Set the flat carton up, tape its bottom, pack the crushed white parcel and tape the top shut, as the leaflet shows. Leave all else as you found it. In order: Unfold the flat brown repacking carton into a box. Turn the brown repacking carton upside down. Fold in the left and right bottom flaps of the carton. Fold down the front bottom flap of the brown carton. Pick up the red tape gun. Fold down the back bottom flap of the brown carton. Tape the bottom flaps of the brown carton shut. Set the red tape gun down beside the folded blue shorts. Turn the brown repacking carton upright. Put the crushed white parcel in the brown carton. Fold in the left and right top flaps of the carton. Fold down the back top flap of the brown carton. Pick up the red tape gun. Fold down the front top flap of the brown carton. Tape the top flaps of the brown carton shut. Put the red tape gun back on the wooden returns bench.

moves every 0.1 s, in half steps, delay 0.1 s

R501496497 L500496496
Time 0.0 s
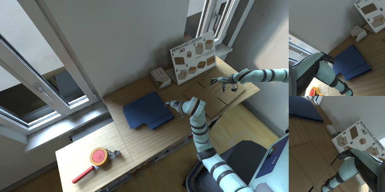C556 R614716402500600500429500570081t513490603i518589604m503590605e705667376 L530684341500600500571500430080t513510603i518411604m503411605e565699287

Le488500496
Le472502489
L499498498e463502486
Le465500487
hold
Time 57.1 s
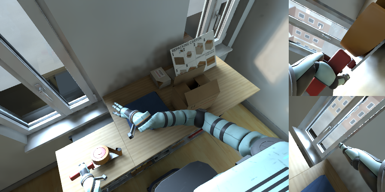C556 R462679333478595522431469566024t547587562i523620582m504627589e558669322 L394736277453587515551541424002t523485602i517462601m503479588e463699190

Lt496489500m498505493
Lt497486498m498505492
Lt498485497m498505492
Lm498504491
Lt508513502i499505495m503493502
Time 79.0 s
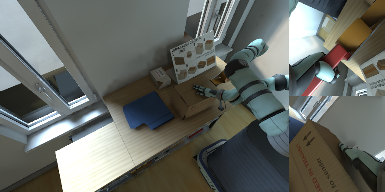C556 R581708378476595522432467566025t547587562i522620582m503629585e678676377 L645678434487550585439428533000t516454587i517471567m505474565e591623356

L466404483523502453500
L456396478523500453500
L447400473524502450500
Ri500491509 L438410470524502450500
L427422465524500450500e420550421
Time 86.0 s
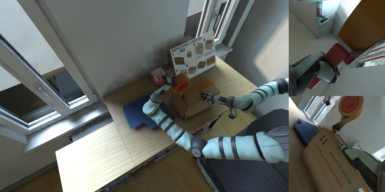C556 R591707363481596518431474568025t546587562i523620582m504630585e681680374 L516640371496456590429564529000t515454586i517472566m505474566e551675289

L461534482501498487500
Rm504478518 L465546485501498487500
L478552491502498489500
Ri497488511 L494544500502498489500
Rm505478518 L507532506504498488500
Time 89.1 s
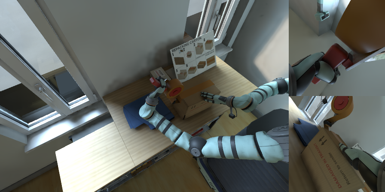C556 R591705363482597517431475568021t546587562i522616586m504625590e681680374 L509637369492456590430567527000t515454586i517471566m505473567e549674289

R506458493i500503497e482472515 L539404513491500516500
R504462494i503507494m501489507e484478510 L533428509494500513500
R503472497i503508493m501495502e490488502 L523452504496500508500
R504482499i502505495m497514491 L514474503
Ri501504496m496520486
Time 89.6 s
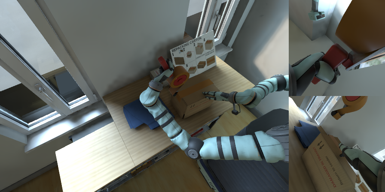C556 R591697362486598514430480568011t546587562i521617585m508604605e678676376 L517615372498462592421558522000t515454586i517471566m505473567e544666286

Rm495518487
R504498499m497510491
Rm499507493
Rm500505495 L506494498500500500500
Rt502499501i500499502
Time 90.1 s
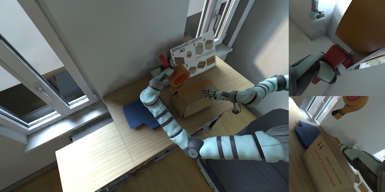C556 R591696362486598513430481569023t546587562i522621581m504625589e678676376 L517614373498462592421557522000t515454586i517471566m505473567e544666287

Rt515486509i499493508m500497503
Rt519463524i497482517m500487511
Rt503438536i496474519m500473516
Rt468423535i497480513m500471514
Rt451434521i498485508m500474509
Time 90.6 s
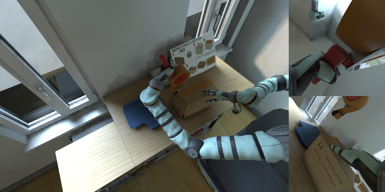C556 R591696362486598513430481569041t564557583i520605596m504615597e678676376 L518614373498462592421557522000t515454586i517471566m505473567e544666287

Rt462459506m500485503
Rt477479498
hold
Rt494496499 B500503500
B500511502
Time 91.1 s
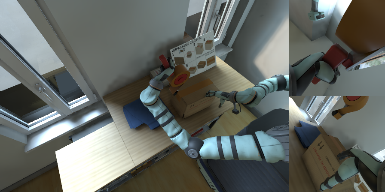C556 R591696362486598513430481569081t516491604i518590604m504589605e678676376 L518614373498462592421557522000t515454586i517471566m505473567e544666287

B499524504
L493498492499500498500 B499537506
B499547508
L485502488 B498554509
B498557509
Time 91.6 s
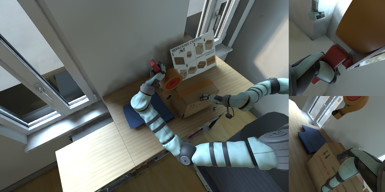C556 R577696354485598513429481567081t513489603i518590604m504589605e662676369 L504614364497462592420557521000t515454586i517471566m505473567e531665277

B498557509
B498553509
B499546507
B499535506
B499523504
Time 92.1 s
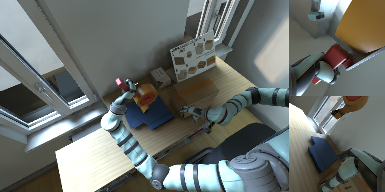C556 R548696337486598513426481565081t513489603i518590604m504589605e635676356 L474615344494462592420557518000t515454586i517471566m505473567e506666259

hold
hold
hold
hold
hold
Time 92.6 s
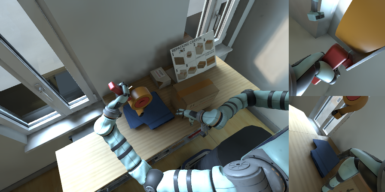C556 R544696334485598512426481565081t513489603i518590604m504589605e630676353 L471614341493462592419557518000t515454586i517471566m505473567e501666256

hold
hold
hold
hold
hold
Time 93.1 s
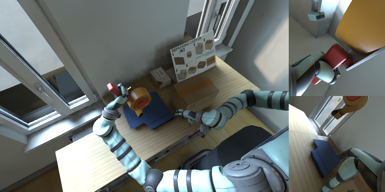C556 R543696334485598513426481564081t513489603i518590604m504589605e629676353 L469614340493462592420557518000t515454586i517471566m505473567e501666256

hold
hold
hold
hold
Rt500504501i500498501m500497500 L497496497502494495500
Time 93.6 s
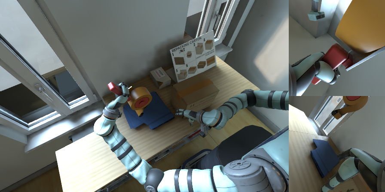C556 R544696334485598512426481564081t513489603i518590604m504589605e629676353 L469614340493462592420557518000t515454586i517471566m505473567e501666256

Rt500507501i500495501m500494500 L487502494504488488500
Rt500506501 L473510491508480480500
R504494500498500501500i500495500m500494500 L459520487510470471500
R513484512493504505500i500499499 L448530485511464466500
R527472526486506509500t500502500i500501499 L444536482510464462500
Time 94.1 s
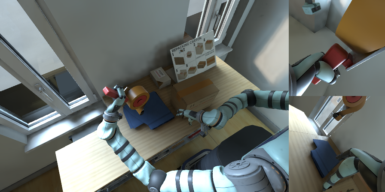C556 R544696334485598512426481565074t513495604i518581607m504583605e629676353 L462617338474459588426567509000t515454586i517471566m505473567e505672255

R545460547477510513500i500503498 L451538482506466464500
R564454568469514516500t500502499i500503498e569508543 L461538482503470469500
R579454586466516519500t500500499i500503498e590498559 L470536483502476471500
R587456598465518519500t500501500i500506498m500499500e607498554 L473532484501480474500
R593468602464518518500t500508501i500501499m500497500 L477532485500484477500
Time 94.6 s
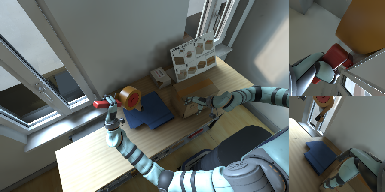C556 R556686348472596492435488575069t513498604i517579607m504581605e646678363 L447629334440468574448585494000t515454586i517471566m505473567e515684256

R594478604464516518500t500499500i500503498m499500500 L479532484499486479500
R594488606466516517500i500503498 L481534484497486480500
R596496605468516518500t500496499 L481534484496486478500
R596508603468516518500t500498500i501504498m500501500 L483536483496486478500
R594518604466516519500i501504498e595502474 L486540484495486476500
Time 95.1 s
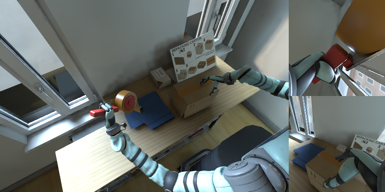C556 R581681376454582467449505586068t513498605i517579607m503580605e680678368 L440640329426483565466593486000t515454586i517471566m505473567e520688255

R593530602465518519500e576508468 L487546481495486474500
R588540595463518520500t500506501i500505499m500498501e558510468 L486552480495486474500
R574544579466516519500t500514501i499500500m500495500e536510472 L487564475491486469500
R560542563471514515500t501522500i500493501m500493500e518510479 L490578472487486464500
R539532541478512510500t501521499i500490502m500493500 L495592468484488461500
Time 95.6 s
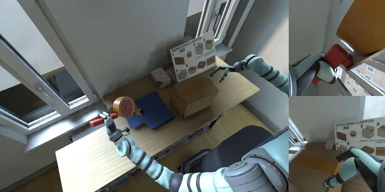C556 R604689402434558452459526587065t513503605i518581607m503579606e700680360 L435656324417505555489596476000t515454586i517471566m505473567e526693253

R523520521488508507500t500489499i501503498m500504500 L502604465482488456500
R511508507495504504500i500506497 L512612464478490453500
Rt499481499 L523614464476494453500
R501498497i500503499 L537610463476502453500
L551606464477508455500
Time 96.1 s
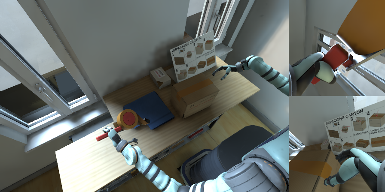C556 R610694408428548450462534586066t513501605i518579605m503580605e701681357 L437688314422546542528586458000t515454586i516471567m505473567e533696240

L566602465480512456500
L573596467480516456500
L571584472483518459500
L561570475485516465500
L544550482490512474500
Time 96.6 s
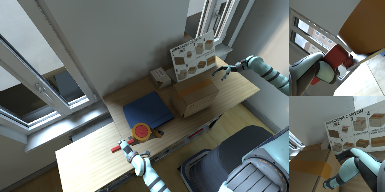C556 R610694408428548450463533586069t513498604i518581605m503580605e701681357 L454717305449578535550560438000t515454586i516471567m505473566e533689219

L528528490496508482500
L515510494498504490500t506483481
L507498495500502494500
hold
L502492499
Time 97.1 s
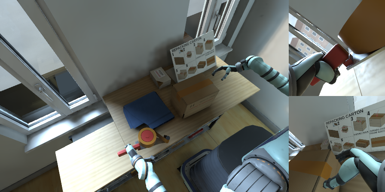C556 R609694408428548450463533586069t513498604i518581605m503580605e701681357 L461726302461586533553550431000t515454586i516471567m505473566e531684213

hold
L502494499503500497500
L502498499
L504506499501496497500
L503516497500492500500
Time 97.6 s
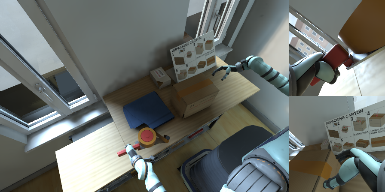C556 R609694408428548450463533586069t513498604i518581605m503580605e701681357 L461727302462586533553550431000t515454586i516471567m505473566e531684213

L502528495500488500500
L502538495500486500500
L504544494501484502500
L504542494501488502500
L503534497500492500500
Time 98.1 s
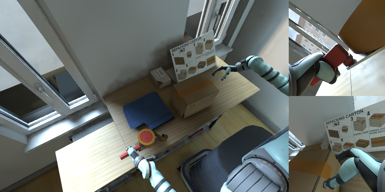C556 R609694408428548450463533586069t513498604i518581605m503580605e701681357 L461737301456585527559551438000t515454586i516471567m505473566e541694221

L504522499
L503510497501498497500
L502502499
L502498499
hold
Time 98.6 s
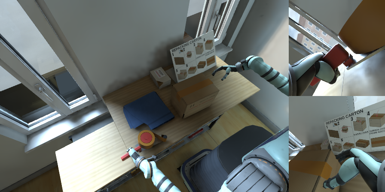C556 R610694408428548450463533586069t513498604i518581605m503580605e701681357 L461743301455585526561551439000t515454586i516471567m505473566e545697225

hold
hold
hold
L501496497
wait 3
L502498499499502498500t503490491i500500499m500501498
L503498497495504493500t501500500i500499500m500501500
L504496494493506486500t500501500m500499500
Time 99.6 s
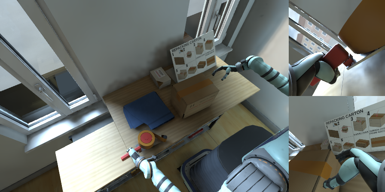C556 R610694408428548450463533586069t513498604i518581605m503580605e701681357 L461743301455585525560550438000t515454587i516471567m505473566e544697225

L506496493489508481500i500498501m500498501
L508496493487512477500t500500499
L509496490483514472500t500501501i501497503m500497503
L509498490483514470500t498519512i502485525m500481524
L509498490483514470500t498526513i502462534m499460534
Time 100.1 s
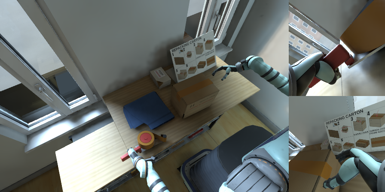C556 R610694408428548450463533586069t513498604i518581605m503580605e701681357 L463744299471594517561532428000t514458589i517470570m504472569e530686218

L509498490481514473500t498528511i502452529m499450529
L507498491482514475500t500519505i500452511m499462515e421416512
L505498492485512478500t500512502i499482502m499480504
L505498490489508483500t501512502i499502500m500500501
L504488492494504489500t500512501i500510501m500506500
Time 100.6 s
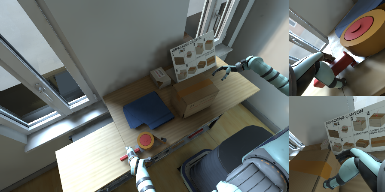C556 R610694408428548450463533586069t513498604i518581605m503580605e701682358 L465745297495600503556506417055t513486603i518417604m503421605e510667219

L503474497496502495500t500510501
L504452499499502496500t500502500i500503500
L506434504500500496500t500498500
L514424516503498490500
L526424529502498482500
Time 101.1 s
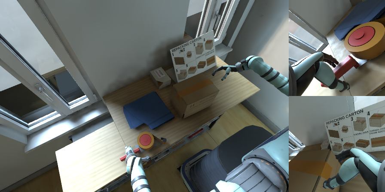C556 R609694408428548450463533586069t513498604i518581605m503580605e701682358 L466736296501600500555500416057t513497605i518427605m503427605e505656218

L541436547503498473500
L553448563505496468500
L560454571506496466500
L566460576506496466500
L568462579507496467500
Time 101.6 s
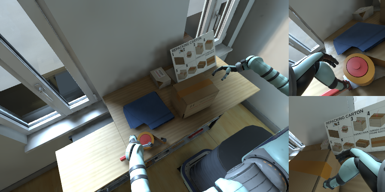C556 R609694408428548450463533586069t513498604i518581605m503580605e701682358 L478720311525597504556489418055t513495604i518427605m503427605e500649224

R502496499502500499500 L570462581506496470500
L570462579505496473500
L568464579507496472500
R501498497501502502500 L568464579507496472500
L570462579505496473500
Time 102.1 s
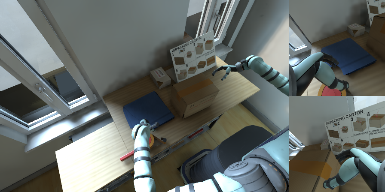C556 R609694408428549451463533587069t513498604i518581605m503580605e701681358 L498710333551586510555477419055t513495604i518427605m503427605e498654237

L569464577505496473500
L567464578507496472500
L567464578507496467500
L566466576508496465500
R501496497502500499500 L558470566507496467500
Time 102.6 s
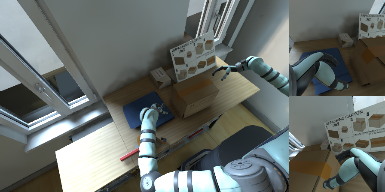C556 R609694408427548451463532587069t513498604i518581605m503580605e701682357 L517701355572568516550466420055t513495604i518427605m503427605e498661255

L550474554507496472500
L535482538505496479500
L521488522503496484500
L512492508
hold
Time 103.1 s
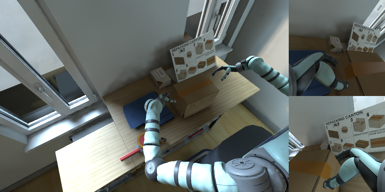C556 R609694408427549452463532587069t513498604i518581605m503580605e701682357 L529695369585548521543458420055t513495604i518427605m503427605e502666266

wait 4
R499498498
L499498498
hold
hold
hold
R501502497e507496506 L501502497
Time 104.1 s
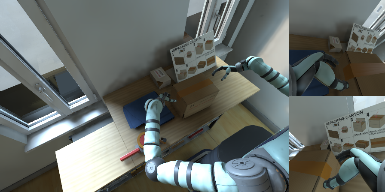C556 R609694408427549452463532587069t513498604i518581605m503580605e701682357 L529695369586547521543458420055t513495604i518427605m503427605e502666266

R499516498e521490518 L501518497e498518501
R499534498e531494525 L502536499e492528503
R502546499e529502526 L502544499e488534502
R502544499e524506525 L499544498e488534502
R502534499e522504524 L499534498e488530502
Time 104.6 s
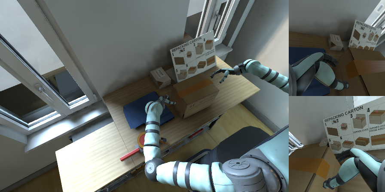C556 R609702408427549452464532587069t513498604i518581605m503580605e706681361 L530703369586547521543458420055t513495604i518427605m503427605e501671266

R501518497e519498523 L501518497e485520501
R501502497501500502500e513486517 L501502497502500499500e490504502
hold
hold
hold
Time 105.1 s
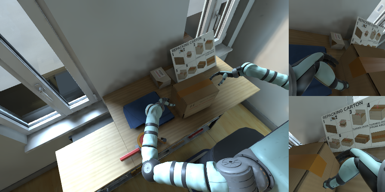C556 R609707409427549452463531588069t513498604i518581605m503580605e711680366 L529708369586547521543458420055t513495604i518427605m503427605e498675266

R501498497
R502498499 L499498498t500503500i500496500m500496500
R510498505505500502500 L491498493505500502500t500507500i500492500m500493500
R522500509512500504500 L482500485513500506500
R532502512518500508500 L473502480521500509500
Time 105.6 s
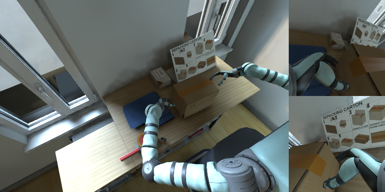C556 R610707409427549453463530588069t513498604i518581605m503580605e711680365 L528708369585547522543460419061t513497605i518424605m503424605e498675265

R537502514524500513500 L468502478528500513500
R535506513532500516500 L471504479536500517500
R528508511537502518500 L477506483539500520500
R513510501539502518500 L493508494542500521500
R495512491537502518500 L512510504544500520500
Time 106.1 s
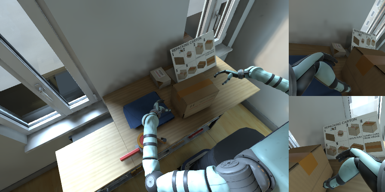C556 R619709413421550466461502592069t513498604i518581605m503580605e715687356 L521709364579550536546490412070t513502604i518419605m503420605e502683254

R474512482537500518500 L531510514543500518500
R461510474537500518500 L544510522541500519500
R455506470532502516500 L551508524534500517500
R457504471526502512500 L549504522528498513500
R466502476518500508500 L539500518521500509500
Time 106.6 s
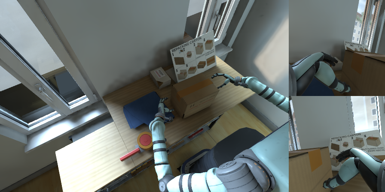C556 R611712409413546483465466587070t513498604i518581605m503580605e706704342 L529712369570547554544531416070t513502604i518419605m503420605e517701254

R477500483511500507500 L526498512513500506500
hold
L504498500
hold
hold
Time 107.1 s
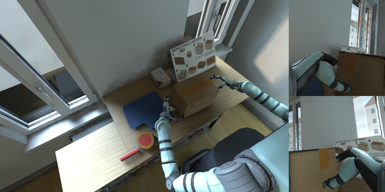C556 R606713406411543487467456583070t513498604i518581605m503580605e700709337 L534713372568544559542542420070t513502604i518419605m503420605e525706256

R497498497 L504498500
R490498495 L510498503
R485496493 L515498507
R482496492 L519496510
R481496490 L519496510
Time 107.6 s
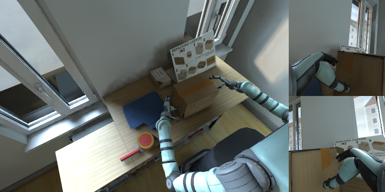C556 R604713405411543487467456583070t513498604i518581605m503580605e699709338 L536713373568544559542542420070t513502604i518419605m503420605e525707257

R482496492 L518496508497502499500
R486494492 L515494505
R491492493499498498500 L511492502497500499500
R491488493493498498500 L511486502494500496500
R492480495487498494500t504500501 L509478501489500493500t504500500
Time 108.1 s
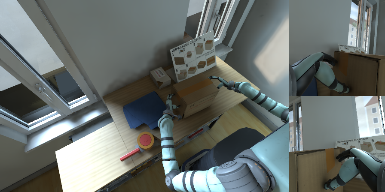C556 R600712404411544487466456583070t509498604i516581605m503580605e698709339 L540712375568545558542540419070t509502604i516419605m503420605e524706259

R492474495479498491500t506500501 L509474501481500490500t506500501
R491472493474498488500t507500501 L508472499474500488500t507500501
R490474495469498486500t509500500i503499500 L508474499469500486500i503501501
R490478495467500485500i503498500 L508478499466498483500t508500500
R490484495466500483500t510500500i504498500 L509482501466498483500t509500500i504501501
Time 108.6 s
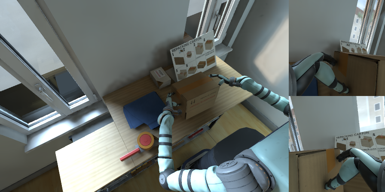C556 R600706404415548476462478590070t508498604i516581605m503580605e702703347 L540706375572549549546519413070t509502605i516419605m503420605e516699260

R490486495466498483500t511501501 L509488501468500482500t510500500
R490490495467498485500t512501501i504498501 L508494499468500482500t511500500i504501500
R489496493467498485500t512501501i504498501 L508496499466498483500
R489500493466498483500 L510500498466498483500t511499500
R489504493466498483500t511502501 L511502500466500483500t511499501i504501501
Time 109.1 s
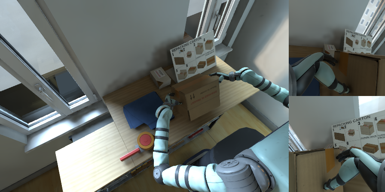C556 R600704404424550460460513591071t511497604i517581605m503580605e702695358 L539704374580550534548484414070t510503604i517419605m503420605e509692265

R489508493466500483500t511502501 L511508500466500483500
R488512492466500483500 L511512500468498482500t511499501i503502501
R488514492466498483500t511503500 L513516500468498482500
R488518492466498483500 L513518500466498483500
R488522492468500482500t511503500 L513522500466498483500
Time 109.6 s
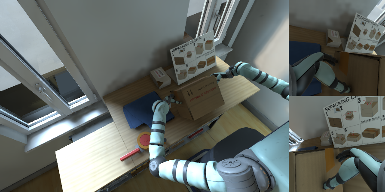C556 R599707404432546443464547581071t512497605i518581605m503580605e698687368 L539708373587545520543450425070t512503604i518419606m503420605e505685272

R488526492468500482500i502498501e463492520 L513526500468498482500t510498500i502502500
R488530492467500480500t511504500e458496520 L513530500468498482500
R488534490467500480500 L512532498466498483500
R486538490468500482500 L512536498466498483500t510497500i502502500
R488538492470500483500 L513538500468498484500
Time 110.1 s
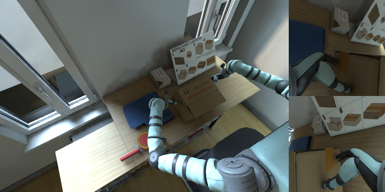C556 R599716404440537429473575561071t513497604i519581606m503580605e690684373 L539716372594534509533423445071t513503604i518419605m503420605e505682279

R490538491475500484500t511504501 L513538501474498486500t510497501i501503500
R490534489480500486500t510504501i501497500 L513532500479498489500
R490522491488500492500 L512522498487500494500
R493514492494502496500t510505501 L511514500493500498500
R498506494499502496500i500498500 L506506498t509496501
